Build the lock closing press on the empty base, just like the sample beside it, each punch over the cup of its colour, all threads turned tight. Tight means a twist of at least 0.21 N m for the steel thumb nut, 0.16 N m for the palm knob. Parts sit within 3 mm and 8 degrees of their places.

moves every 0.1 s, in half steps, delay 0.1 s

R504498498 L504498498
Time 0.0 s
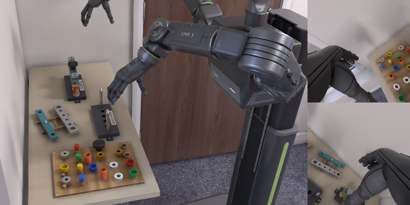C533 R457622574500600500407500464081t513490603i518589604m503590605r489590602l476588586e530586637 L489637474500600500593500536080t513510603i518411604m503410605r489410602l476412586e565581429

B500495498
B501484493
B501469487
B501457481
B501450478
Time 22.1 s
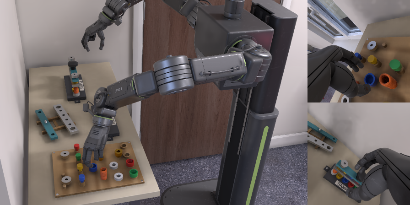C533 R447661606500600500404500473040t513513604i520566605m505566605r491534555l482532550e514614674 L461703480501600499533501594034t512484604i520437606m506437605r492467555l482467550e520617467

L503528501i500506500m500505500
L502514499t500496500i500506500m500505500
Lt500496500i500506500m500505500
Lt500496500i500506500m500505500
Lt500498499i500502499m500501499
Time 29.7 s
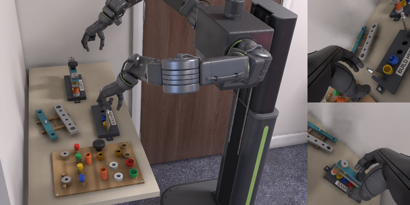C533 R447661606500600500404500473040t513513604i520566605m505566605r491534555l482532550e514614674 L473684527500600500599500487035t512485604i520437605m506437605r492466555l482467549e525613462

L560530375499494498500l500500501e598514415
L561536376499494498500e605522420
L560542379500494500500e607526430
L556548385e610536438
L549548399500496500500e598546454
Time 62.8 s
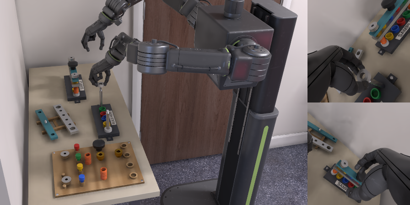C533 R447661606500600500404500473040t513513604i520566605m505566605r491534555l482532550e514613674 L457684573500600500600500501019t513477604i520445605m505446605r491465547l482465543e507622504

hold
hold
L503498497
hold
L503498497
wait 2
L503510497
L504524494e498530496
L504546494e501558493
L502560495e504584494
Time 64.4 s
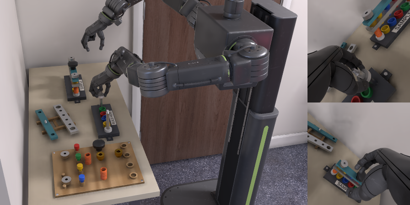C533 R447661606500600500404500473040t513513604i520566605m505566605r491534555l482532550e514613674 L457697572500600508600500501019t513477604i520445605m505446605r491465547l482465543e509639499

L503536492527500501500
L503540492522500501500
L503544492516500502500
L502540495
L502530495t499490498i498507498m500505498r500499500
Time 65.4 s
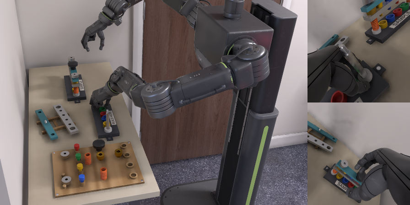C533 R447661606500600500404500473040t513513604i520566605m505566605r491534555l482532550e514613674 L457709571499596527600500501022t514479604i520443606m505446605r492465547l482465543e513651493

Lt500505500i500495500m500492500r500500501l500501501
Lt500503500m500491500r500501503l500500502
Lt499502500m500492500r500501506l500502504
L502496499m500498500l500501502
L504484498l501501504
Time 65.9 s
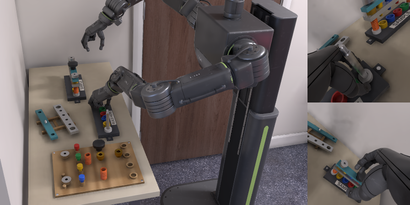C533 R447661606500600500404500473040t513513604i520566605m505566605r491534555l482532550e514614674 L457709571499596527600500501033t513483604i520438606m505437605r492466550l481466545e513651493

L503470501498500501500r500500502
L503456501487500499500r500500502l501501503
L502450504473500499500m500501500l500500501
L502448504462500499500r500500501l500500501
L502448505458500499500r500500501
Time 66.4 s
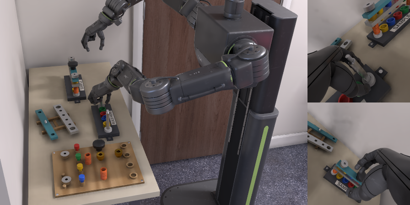C533 R447661606500600500404500473040t513513604i520566605m505566605r491534555l482532550e514614674 L457703571500598521600500501033t513483604i520437606m505437605r492466555l482467549e511647494

L504434505467500499500
L504420500479500498500t500498500i500503499m500502500
L504420485t500496500m500501500
L507430466t500499500i500502500m500501500e498446470
L511448432t500497500i499501500m500501500e505426438
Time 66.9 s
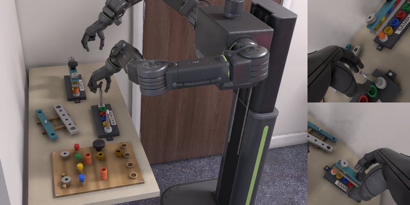C533 R447661606500600500404500473040t513513604i520566605m505566605r491534555l482532550e514613674 L457689571500600500600500501030t513482604i520440605m505439605r492466555l482467550e508636500

Re497500499 L517464400t501492498i499504499m500504499r500500498l500500498e515410416
L521478376500500500500t500501500i500500501m500500501r499500500l500501500e528418400
L524488367i500499501m500499501r500500501l500500501e540442390
Re498498496 L524496362r500500501e549472384
L524502362e559490386
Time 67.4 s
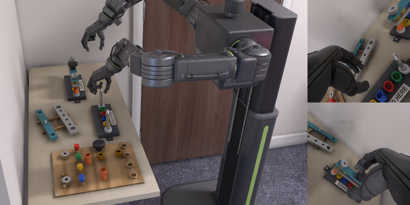C533 R447661606500600500404500473040t513513604i520566605m505566605r491534555l482532550e514614674 L459682551499600500600501501026t513480604i520441606m505440605r491466555l482468550e512620483

L524506362e564500393
L525510364e572512396
L525512364e578512401
L525516364
L523520365
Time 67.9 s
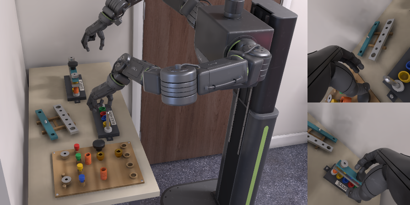C533 R447661606500600500404500473040t513513604i520566605m505566605r491534555l482532550e514613674 L464683522500600500600500501029t513482604i520440606m505440606r492466556l482467550e526620459

L523522365
L524526367e584508438
L524528367
L522532372
L521540376
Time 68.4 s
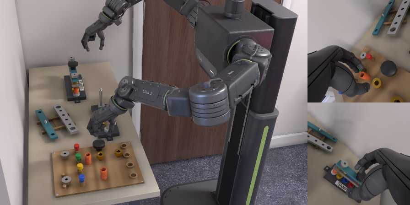C533 R447661606500600500404500473040t513513604i520566605m505566605r491534555l482532550e514613674 L468688494500600500600500501029t513482604i520440606m505440606r492466556l482467550e544623443

L519546395
L514548415
L509542448
L506534473
L503520492
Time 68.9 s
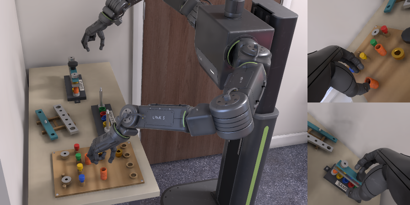C533 R447661606500600500404500473040t513513604i520566605m505566605r491534555l482532550e514613674 L471698472500600500600500501029t513482604i520440606m505440606r492466556l482467550e556627438

hold
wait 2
L503498501
hold
L503506501
L501518502e489502505
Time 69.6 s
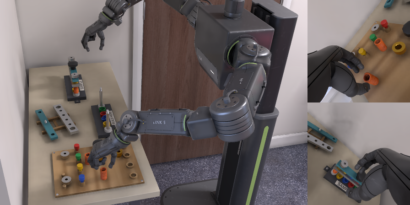C533 R447661606500600500404500473040t513513604i520566605m505566605r491534555l482532550e514613674 L471700471500600500600500501029t513482604i520440606m505440606r492466556l482467550e556628437

Re496502495 L501526502t500495501i500506500m500506500
L501528502
L503524501t500495500i500507500m500506500
Lt500494500i500507500m500506500
Lt500494500i500507500m500506500
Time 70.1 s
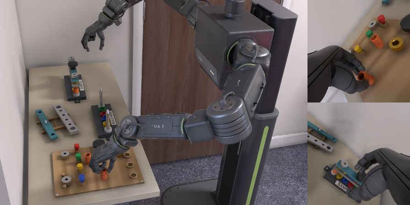C533 R447661606500600500404500473040t513513604i520566605m505566605r491534555l482532550e514613674 L471705472500600500600500501018t513477605i520447606m505446606r492466556l482467550e554630438

Lt500499499i500501499m500504499
L503500501500498500500t501492497i499504498l500500499
Lt501486495i499507497m500504497r500500498l501500498
hold
Lt501488497m500505498r500500497l501500498
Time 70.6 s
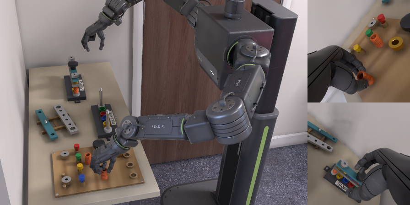C533 R447661606500600500404500473040t513513604i520566605m505566605r491534555l482532550e514613674 L471706472500600500600500502014t513475604i520449606m505448605r492466554l482467549e554630438

L502492499l501500498
L502480499r500500498
Re497498497 L501460506r500500498l500500498e499478498
L499444518e497468499
L495432544t502489497r500500498l500500498
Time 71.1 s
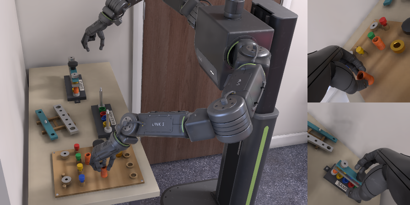C533 R447661606500600500404500473040t513513604i520566605m505566605r491534555l482532550e514613674 L471702472500600500600500502014t512475604i521449606m506448605r492466551l483467546e555629438

L490430575
L485434603r500500498l500499498
L484440621t502487496m499506497r500499498
L483446628t502485495i498508497e423478543
L483452633t502484495i498509497m499507497l500499499e416478553
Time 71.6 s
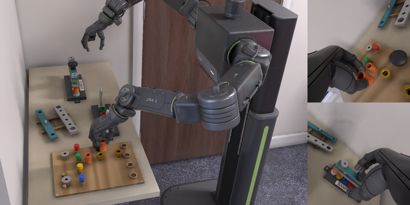C533 R447661606500600500404500473040t513513604i520566605m505566605r491534555l482532550e514613674 L468688490500600500600500502013t513475604i521449606m505449605r492466548l482466544e548624441

L483458633r500499499e412480563
L483462633e414480572
L483464633e415482580
L481464633501502502500e418484587
L482468635t501485495r499499499e421486597
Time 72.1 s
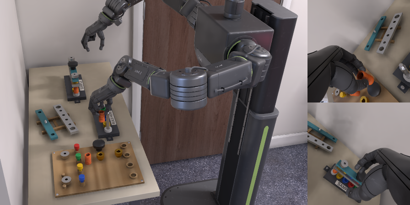C533 R447661606500600500404500473040t513513604i520566605m505566605r491534555l482532550e514614674 L464680519500600499600500502013t513475604i520449606m505449605r492465547l482465543e530619455

L484472634e429488600
L484476634e435476610
L484478634e442470620
L482482635e449478626
L482488635e456496627
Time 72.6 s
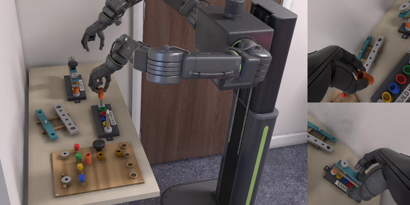C533 R447661606500600500404500473040t513513604i520566605m505566605r491534555l482532550e514614674 L460674548500600499600500501013t513475604i520449606m505449605r491464547l482465543e515614477

L484500626e465522617
L487512609e473546597
L491522578e483560569
L495528544e489562540
L500524515
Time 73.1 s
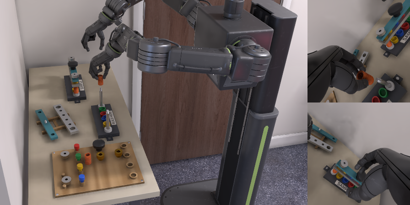C533 R447661606500600500404500473040t513513604i520566605m505566605r491534555l482532550e514614674 L457676572500600499600500501013t513475604i520449606m505449605r491464547l482465543e508618500

hold
hold
L502500499
hold
hold
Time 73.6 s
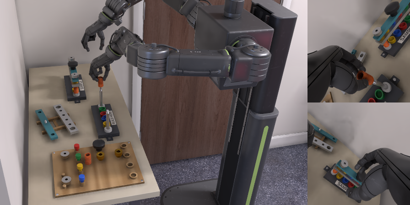C533 R447661606500600500404500473040t513513604i520566605m505566605r491534555l482532550e514613674 L457679573500600500600500501013t513475604i520449606m505449605r491464547l482465543e507624502

L502510499
L502522499
L502544499
L502560499e502556504
L502572499e504574505
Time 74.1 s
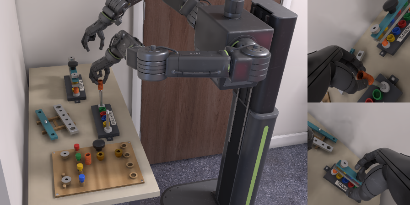C533 R447661606500600500404500473040t513513604i520566605m505566605r491534555l482532550e514613674 L456683573500600500600500501013t513475604i520449606m505449605r491464547l482465543e507626503

L503574497e508584503
L503570497500500500500e511574504
L504562498e511564506
L502546499e510550507
L502530499t500488497i498507498m500505498e509538505
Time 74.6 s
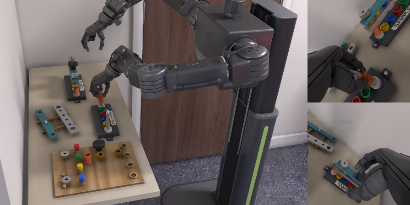C533 R447661606500600500404500473040t513513604i520566605m505566605r491534555l482532550e514613674 L456698573500600500600500501013t513475604i520449605m505449605r491464547l482465543e509641503

Lt500496499i499502499m500502499
Lt500501500i500499500m500499500
Li501499500m500499500
Lt501501500i500498500m500498500
Lt500502500i500498500m500498500
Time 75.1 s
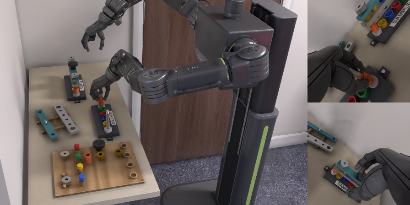C533 R447661606500600500404500473040t513513604i520566605m505566605r491534555l482532550e514613674 L456701573500600500600500501016t512477604i521448606m505447605r491464547l482465543e510646504

Lt500505500i500494500m500495500r500501501l500500501
Lt500504500i500494500m500495500l501502502
Lt500501500r500501505l500502504
L504496498m501498500r500501504l500501503
L504484498
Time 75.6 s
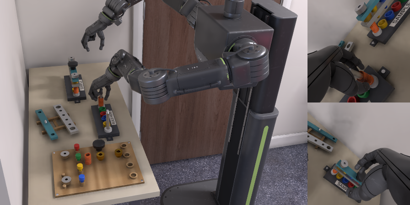C533 R447661606500600500404500473040t513513604i520566605m505566605r491534555l482532550e514613674 L456701573500600500600500501026t512481604i520441606m505442605r491466550l482467546e510646504

L502466499r500500502l501500501
L502442499l501500501
L504426498r500500502l500500501
L503428492l500500501e491448489
L504442479500498500500t500502500i500499500m500499500r500500502l500500501e492444482
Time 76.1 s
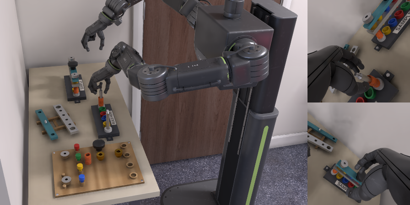C533 R447661606500600500404500473040t513513604i520566605m505566605r491534555l482532550e514613674 L456692573500600500600500501026t512480604i520441606m506441605r491466553l482467548e509642503

L501460449500490500500l501500501e496438462
L503476418500480500500l501500501e502434446
L502486396500468500500r500500501l500500501e505426443
L504492386500458500500l500500501e510416449
L504496386499454498500e511418462
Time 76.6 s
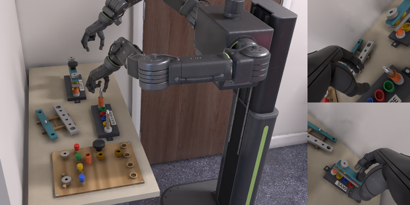C533 R447661606500600500404500473040t513513604i520566605m505566605r491534555l482532550e514613674 L456685559499600500599501514029t512482604i520440606m506440605r491466555l482467549e509629494

L504500386499452498500e515418469
L502502387499452498500e516430473
L501506385500450500500e516440477
L501508385500450500500e516462473
L504510386499450498500e516482467
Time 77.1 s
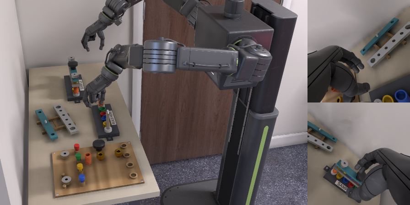C533 R447661606500600500404500473040t513513604i520566605m505566605r491534555l482532550e514613674 L456686535500600500588500547029t512482604i520440606m506440605r491466555l482467550e512612486

L504512386499452498500e517498460
L503514389497452499500e514498467
L503516389498452501500e512492477
L503520389498452501500e510480489
L504524391500452500500e508492488
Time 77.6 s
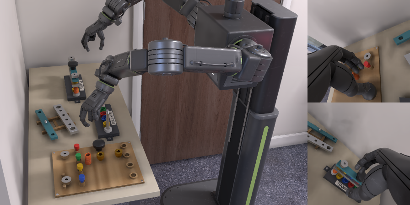C533 R447661606500600500404500473040t513513604i520566605m505566605r491534555l482532550e514613674 L456689512500600500566500575029t512482604i520440606m506440605r491466555l482467550e515609478

L503530394500454500500e507508481
L502538403500462500500e505524478
L504546417497474499500
L504542446498486501500
L503534472
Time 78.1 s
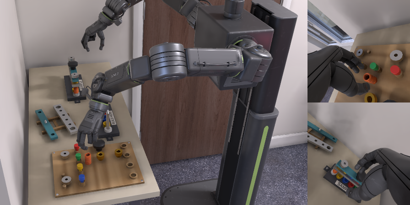C533 R447661606500600500404500473040t513513604i520566605m505566605r491534555l482532550e514613674 L456697491500600500542500591029t512482604i520440606m506440605r491466555l482467550e517611474

L502520490
L503510497500500500500
hold
L502500499
hold
L503500501
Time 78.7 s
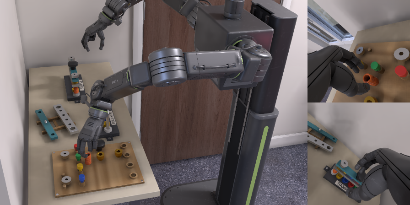C533 R447661606500600500404500473040t513513604i520566605m505566605r491534555l482532550e514613674 L456700489500600500541500591029t512482604i520440606m506440605r491466555l482467550e517614473

L503512501
L503524501t500497500i500504500m500503500
L502530499t500495500i500506500m500505500
L502526499t500495500i500506500m500505500
L504518498t500495500i500506500m500505500
Lt500496500i500506500m500505500
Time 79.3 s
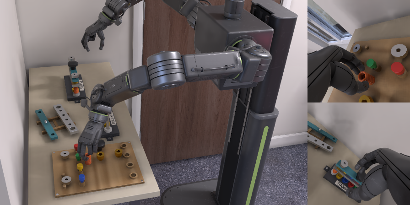C533 R447661606500600500404500473040t513513604i520566605m505566605r491534555l482532550e514613674 L456705489500600500541500591020t512478604i520445606m506444605r491466555l482467550e516617474

Lt500496500m500505500
Lt500497499i499503499m500501499
Lt501491497i498505498m500503498r500500499l500500499
L502498499t502485495i498507497m499505497r500500497l501500498
L502484499t502484495i499508497m499506497
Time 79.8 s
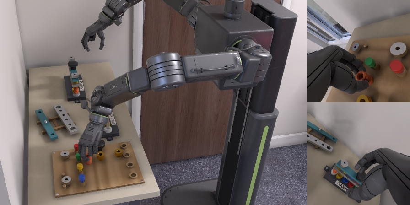C533 R447661606500600500404500473040t513513604i520566605m505566605r491534555l482532550e514613674 L456706489500600500541500591015t512476604i520449606m506448605r491466555l482467550e516618474

L503468501500502500500m500507497l501500498
L506444513500512500500r500500498l501500498e510460493
L510430528500524500500m500506498r500500498e513446494
L513428544500536500500r500500498l500500498
L517436554500544500500
